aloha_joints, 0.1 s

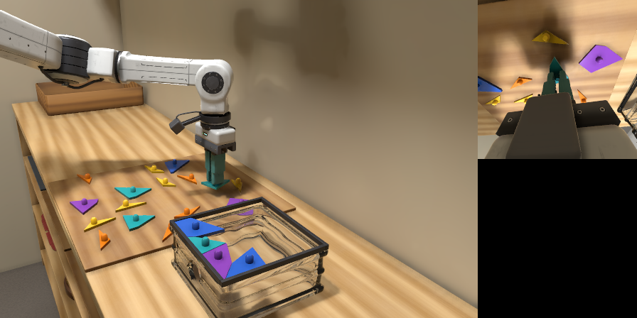R joints -47 68 90 83 -68 -88 -40, 840 13 51, 0 0 -100, 7 -100 0, 11. Torso joints 441. Base. Camera 422 -757 440, 49 79 -37, 85 -52 2
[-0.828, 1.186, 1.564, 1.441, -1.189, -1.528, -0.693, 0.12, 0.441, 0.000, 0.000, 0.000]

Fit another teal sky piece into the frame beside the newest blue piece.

[-0.784, 1.230, 1.543, 1.520, -1.230, -1.579, -0.759, 0.00, 0.441, 0.000, 0.000, 0.000]
